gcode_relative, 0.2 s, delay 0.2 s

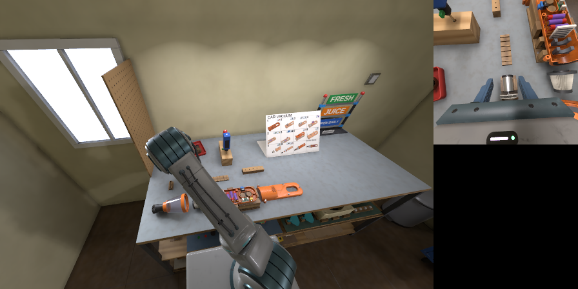R 552 163 872, 0 -57 -82, -100 1 0, 55. Base. Head -10 40. Camera 7 136 1528, 75 -13 -64, -17 -99 0

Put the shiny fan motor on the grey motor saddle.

G91 G1 X-1.5 Y-0.2 Z-19.8 A0.0 B-0.2 C0.0 S37.4
